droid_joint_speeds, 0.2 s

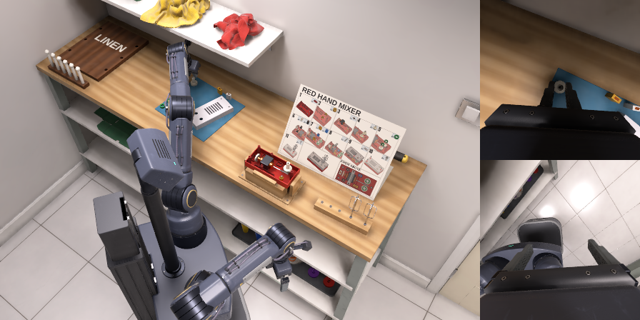R joints -41 -12 -21 108 -23 91 22, 296 -241 67, 0 0 -100, -1 -100 0, 110. L joints 46 21 -40 51 23 69 -29, 260 776 68, 27 35 -90, 79 -61 0, 21. Torso joints 298. Base. Camera 17 -838 1484, 17 60 -79, 95 -30 -2

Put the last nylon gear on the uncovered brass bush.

[0.00, 0.00, 0.00, 0.00, 0.00, 0.00, 0.00, 0.00, -0.01, 0.01, 0.01, 0.12, 0.01, -0.12, -0.03, 0.81, 0.000, 0.000, 0.000, 0.00]
